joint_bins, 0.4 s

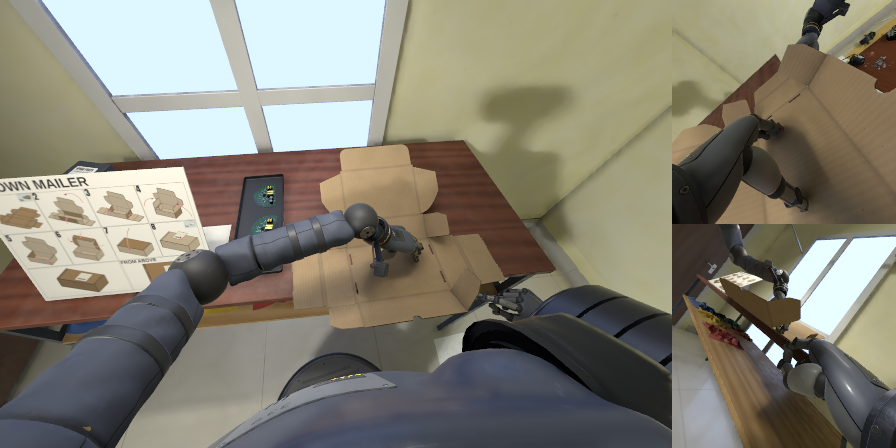R joints -37 25 48 68 127 -95 -115, 190 -472 762, 55 45 -70, 54 45 71, 0, tips 33 78 95, 29 110 121, 5 40 64, -10 37 58, -22 37 54. L joints 56 -8 -86 80 63 -53 -13, 354 -254 835, 1 -4 -100, 11 99 -4, 96, tips 15 13 123, 21 -106 124, 4 -108 125, -13 -107 122, -28 -104 102. Torso joints 705. Base. Head -16 54. Camera 117 -17 1407, 57 -16 -81, -28 -96 0

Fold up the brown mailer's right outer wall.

132 127 125 148 128 145 145 0 128 128 128 128 128 128 128 128 128 128 128 128 128 128 128 128 128 128 128 128 128 128 239 128 128 128 128 128 128 128 129 128 128 128 128 128 128 128 128 128 128 128 128 128
